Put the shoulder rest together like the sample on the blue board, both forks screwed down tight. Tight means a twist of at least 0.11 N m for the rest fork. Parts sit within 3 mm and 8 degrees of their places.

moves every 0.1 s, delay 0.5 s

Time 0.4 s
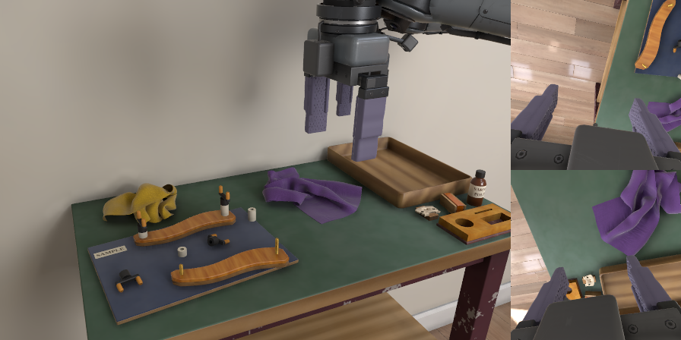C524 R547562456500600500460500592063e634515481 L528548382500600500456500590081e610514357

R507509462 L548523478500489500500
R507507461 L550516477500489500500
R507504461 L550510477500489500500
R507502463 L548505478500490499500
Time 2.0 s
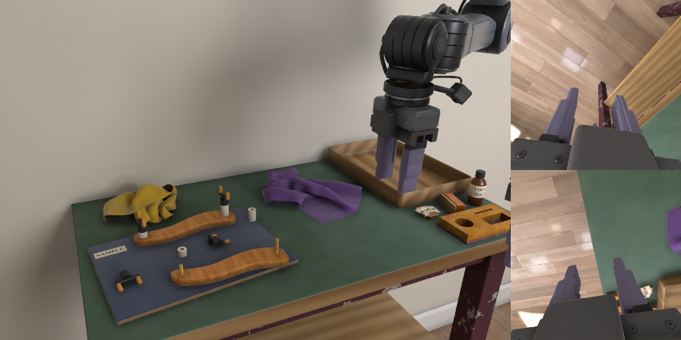C524 R555573416500600500460500592045e612521486 L580573358500600500425500566045e665521341

B513515472
B516519466
B518522460
B521525454
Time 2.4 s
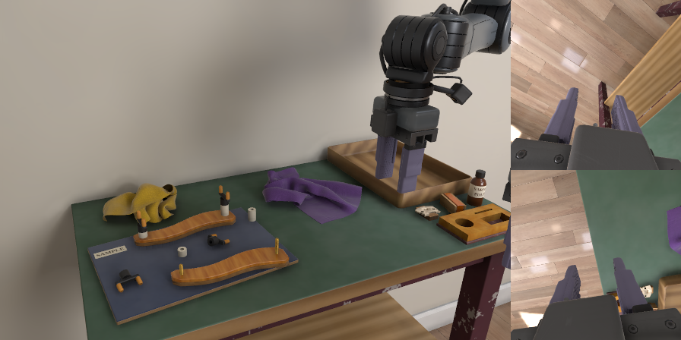C524 R555573415500600500462500592045e613521484 L579573358500600500426500568045e663521338

B524528447
B527530442
B529532438
B531535434
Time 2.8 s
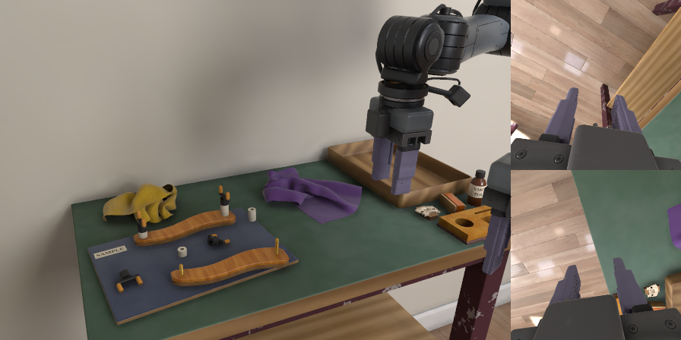C524 R552573413500600500471500596045e617521476 L570573353500600500434500575045e652521326

B533537430
B534539426
B536540423
B537541421
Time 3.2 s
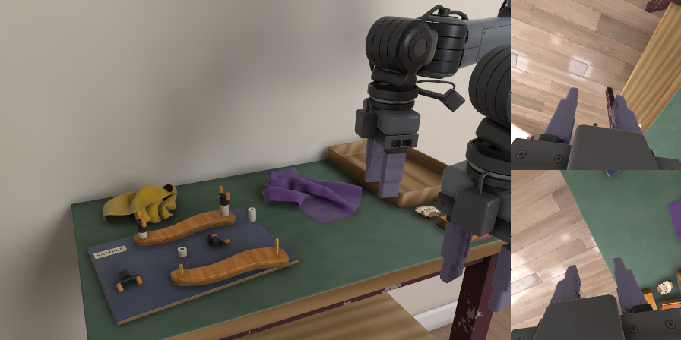C524 R547573411500600500489500599045e622521462 L554573349500600500448500585045e630521308

B538542419
B539542418
B540542418
B539543418
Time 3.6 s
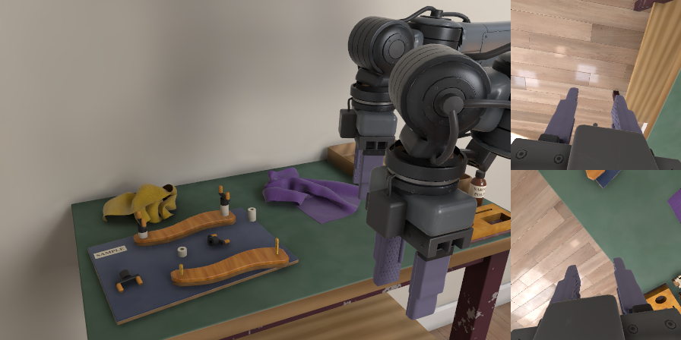C524 R540573410500600500511500599045e625521441 L533573347500600500468500595045e597521290

B538543418
B538542419
B538541421
B536539424
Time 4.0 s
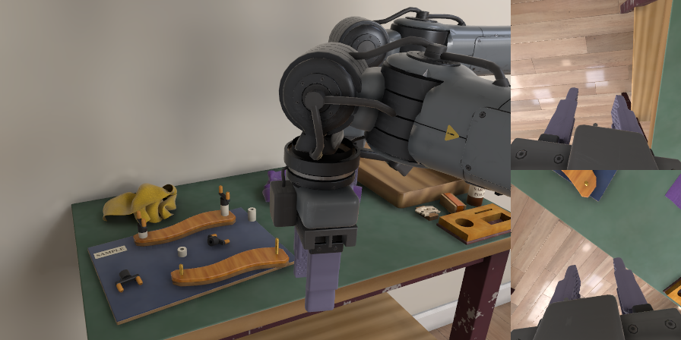C524 R532573410500600500536500593045e622521420 L509573351500600500493500600045e558521280

B534538427
B533537430
B531535433
B529532438
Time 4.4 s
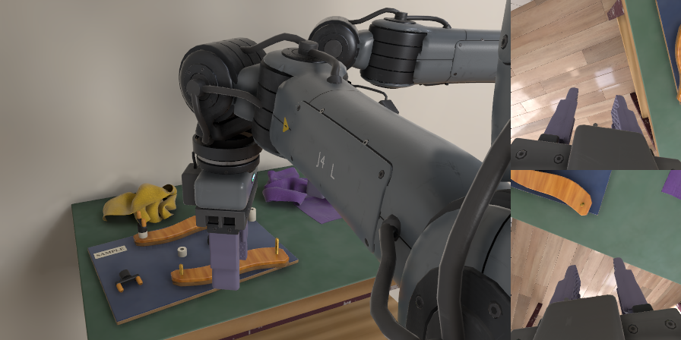C524 R524573412500600500558500581045e614521399 L488573361500600500518500598045e517521279

B526530443
B524528448
B521525454
B518521460
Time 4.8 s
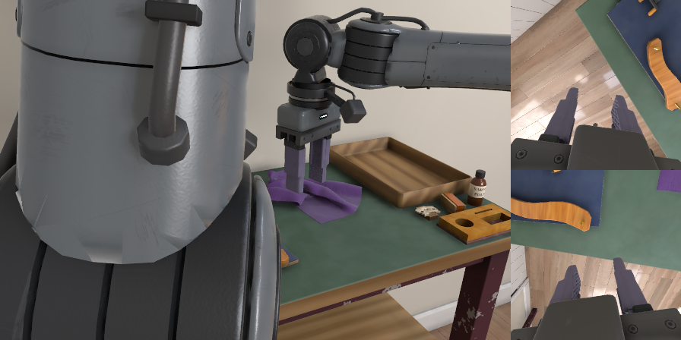C524 R518573415500600500574500567045e603521383 L471573374500600500539500592045e482521288

B515518466
B512515473
B509511480
B506507486
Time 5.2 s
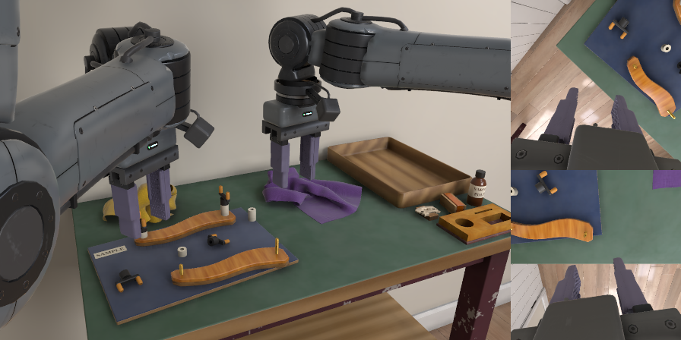C524 R514573419500600500584500554045e592521373 L461573385500600500554500584045e458521299

B503504493
hold
hold
hold
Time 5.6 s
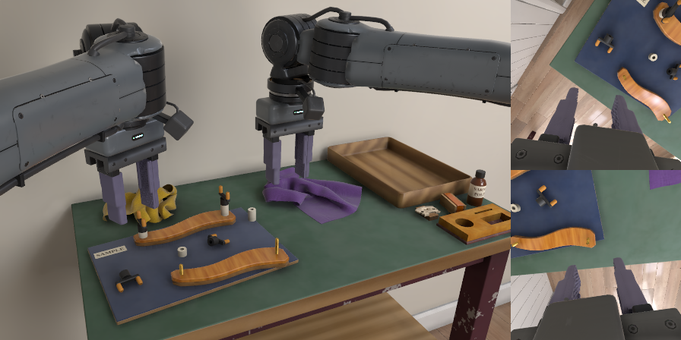C524 R512573421500600500589500546045e586521369 L457573392500600500561500579045e446521306

hold
R499502502500498500489 L500502502500502500489
R494509513500488500500 L504510512500511500500
R488518527500476500500 L509519524500522500500
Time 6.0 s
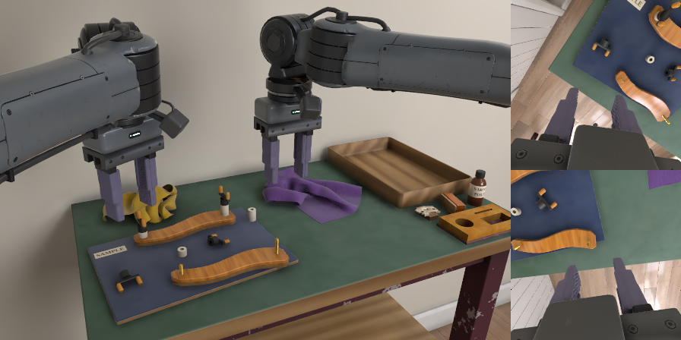C524 R512573421500600500589500545045e586521368 L456573393500600500562500579045e444521307

R483526540500465500500 L512528536500532500500
R480532546500458500500 L515534542500539500500
R479533547500456501500 L516535543501540500500
R480530545501459501500 L515533540501538500500
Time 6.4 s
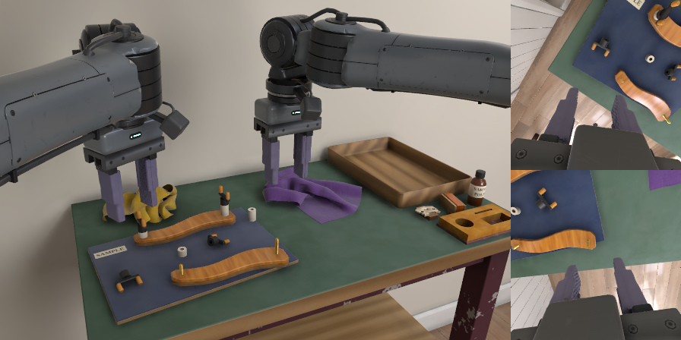C524 R511575423500600500585500552045e583521369 L457575395500600500567500574044e447521309

R484524535501468501500 L512526531500530500500
R490517525500477500500 L508517522501521500500
R495509511500488500500 L504509511501511499500
hold
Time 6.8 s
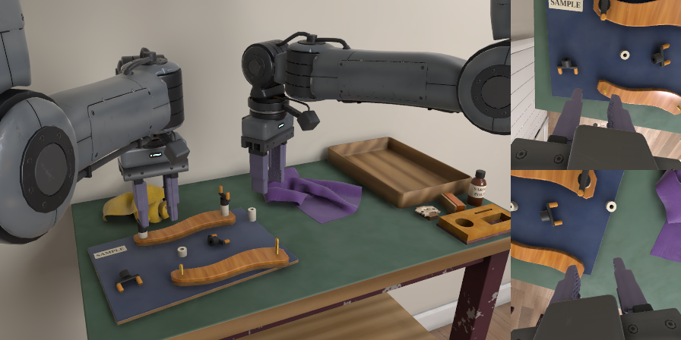C524 R503588442500600499541500591034e567523380 L463589412500600500596500528034e459523324

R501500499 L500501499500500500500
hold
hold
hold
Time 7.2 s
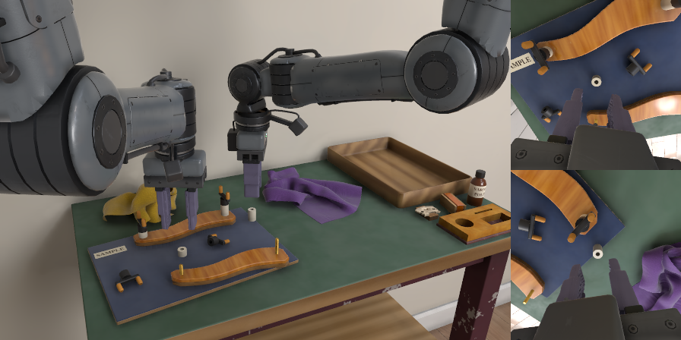C524 R498596454500600500506500600034e560522393 L467597422500600500600500494034e462523334

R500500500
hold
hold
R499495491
